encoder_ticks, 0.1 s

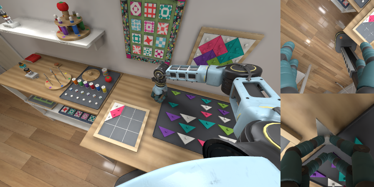R joints 71 52 -96 85 -98 74 -60, 474 -294 79, -10 -2 -99, 9 -100 1, 7, tips 19 -12 131, 19 12 131, -19 6 130, -19 -5 130. L joints 149 46 -131 65 -58 112 -80, 472 391 553, 0 0 -100, 0 -100 0, 112, tips 19 66 131, 19 -66 131, -19 -66 131, -19 66 131. Torso joints 812. Base. Head -21 52. Camera 124 -27 685, 57 -22 -79, -36 -93 0
2855,2637,960,3019,933,2889,1369,7,19,-12,131,19,12,131,-19,6,130,-19,-5,130,3744,2568,557,2783,1383,3320,1143,112,19,66,131,19,-66,131,-19,-66,131,-19,66,131,812,0,0,2048,1808,2640

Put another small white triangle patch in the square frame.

2855,2531,965,3009,919,2907,1465,0,19,-4,128,19,-2,125,-19,-4,125,-19,5,125,3745,2568,557,2783,1384,3320,1143,112,19,66,131,19,-66,131,-19,-66,131,-19,66,131,812,0,0,2048,1808,2640
